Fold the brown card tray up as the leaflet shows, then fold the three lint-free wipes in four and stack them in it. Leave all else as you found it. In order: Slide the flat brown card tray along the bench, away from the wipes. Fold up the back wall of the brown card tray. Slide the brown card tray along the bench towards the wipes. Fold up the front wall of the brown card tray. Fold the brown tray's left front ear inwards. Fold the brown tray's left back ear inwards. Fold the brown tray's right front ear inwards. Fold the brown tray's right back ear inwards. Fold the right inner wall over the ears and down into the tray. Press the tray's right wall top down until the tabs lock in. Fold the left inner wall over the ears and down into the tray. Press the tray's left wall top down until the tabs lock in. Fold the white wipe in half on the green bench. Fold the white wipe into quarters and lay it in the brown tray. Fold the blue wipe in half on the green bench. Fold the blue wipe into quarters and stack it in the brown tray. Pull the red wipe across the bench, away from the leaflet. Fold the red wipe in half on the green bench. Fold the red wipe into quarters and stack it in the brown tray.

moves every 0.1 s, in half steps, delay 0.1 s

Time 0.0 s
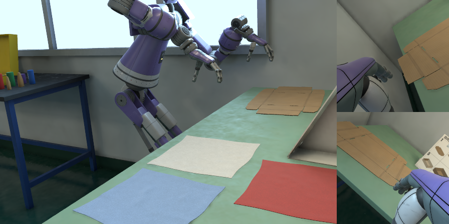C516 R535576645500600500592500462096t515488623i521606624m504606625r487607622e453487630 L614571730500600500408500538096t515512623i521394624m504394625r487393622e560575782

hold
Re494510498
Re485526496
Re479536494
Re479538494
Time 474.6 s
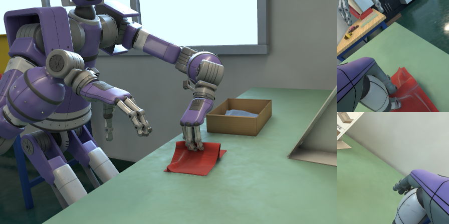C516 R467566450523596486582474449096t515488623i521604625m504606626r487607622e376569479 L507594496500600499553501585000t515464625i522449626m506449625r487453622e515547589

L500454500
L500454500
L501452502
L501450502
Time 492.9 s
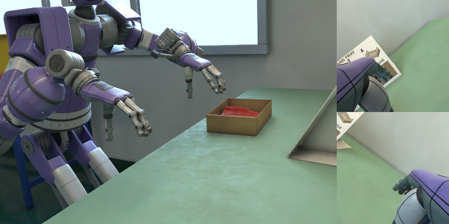C516 R467566450522596486582474449096t515488623i521604625m504606626r487607622e376569479 L520565534519597484428524565096t515512623i521394624m504394625r487394621e517549625

L491500489e502502471
L495500496500498500500
L500500500
hold
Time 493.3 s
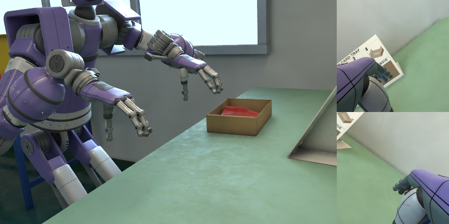C516 R467567450522596486582474449096t515488623i521604625m504606626r487607622e376569479 L517565531521597485423526558096t515512623i521394624m504394625r487394621e517550618

hold
B499497500
B498492500
B496484500
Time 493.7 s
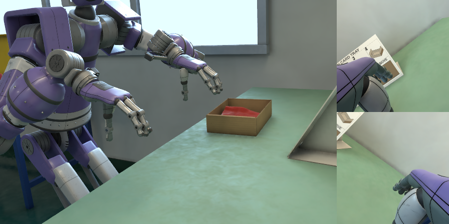C516 R467566450522596486582474449096t515488623i521604625m504606626r487607622e376569479 L517565530521597485423526558096t515512623i521394624m504394625r487394621e517550618

B495477500
B494471499
B493468499
B492466499
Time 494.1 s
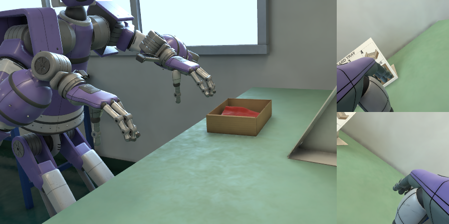C516 R460566442522596486582474449096t515488623i521604625m504606626r487607622e369569472 L510565523521597485423526558096t515512623i521394624m504394625r487394621e511550611

B492465500
R498500499 B492465500
B493469500
B493473499
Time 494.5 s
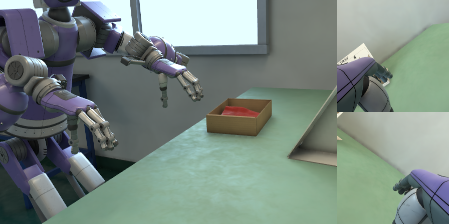C516 R449567431523596486582474449096t515488623i521604625m504606626r487607622e359569462 L499565512521597485423526558096t515512623i521394624m504394625r487394621e501550601

B495479499
B496485500
B498493500
hold
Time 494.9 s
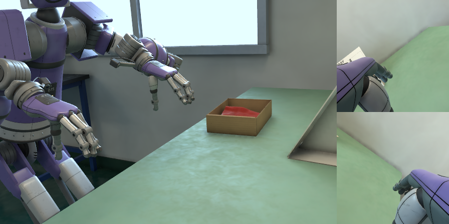C516 R443567425523596486582474449096t515488623i521604625m504606626r487607622e351569455 L493565506521597485423526558096t515512623i521394624m504394625r487394621e493550593

hold
hold
hold
hold
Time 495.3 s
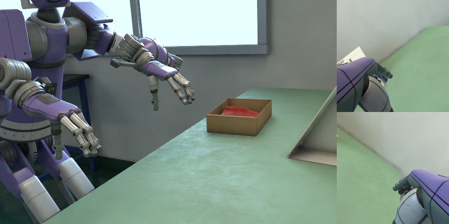C516 R443566426522596486582474449096t515488623i521604625m504606626r487607622e351569455 L493565506521597485423526558096t515512623i521394624m504394625r487394621e493550594

hold
hold
hold
hold
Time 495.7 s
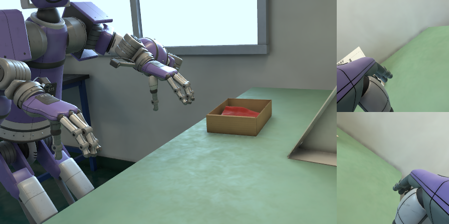C516 R443566426522596486582474449096t515488623i521604625m504606626r487607622e351569455 L493565506521597485423526558096t515512623i521394624m504394625r487394621e493550594

hold
hold
hold
hold
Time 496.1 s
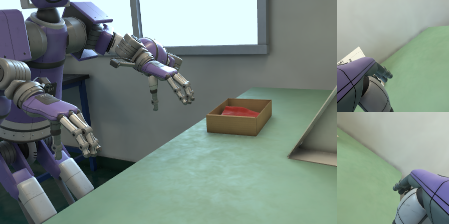C516 R443566426522596486582474449096t515488623i521604625m504606626r487607622e351569455 L493565506521597485423526558096t515512623i521394624m504394625r487394621e493550594

hold
hold
hold
hold
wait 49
done
